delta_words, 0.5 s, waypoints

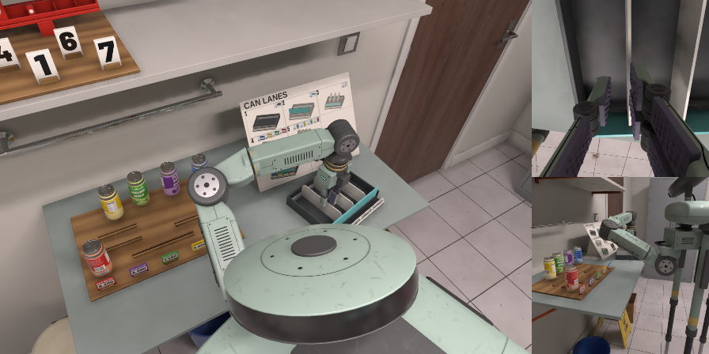R 222 867 750, 0 100 1, 76 0 65, 17. Base. Camera 948, 3 72 69, 100 -4 0

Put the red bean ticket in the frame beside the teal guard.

R left 91 up 28 near 59 tipaway 2 cw 13 tipleft 1 close 3
